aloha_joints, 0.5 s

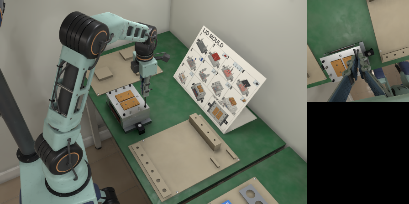R joints -21 20 20 107 -8 54 -142, 386 276 174, -1 0 -100, 12 -99 0, 4. Torso joints 336. Base. Camera 115 -566 1059, 23 64 -73, 94 -33 1
[-0.372, 0.351, 0.345, 1.872, -0.141, 0.949, -2.477, 0.03, 0.336, 0.000, 0.000, 0.000]

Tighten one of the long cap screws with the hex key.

[-0.576, 0.343, 0.107, 1.869, -0.054, 0.941, -1.424, 0.00, 0.337, 0.000, 0.000, 0.000]
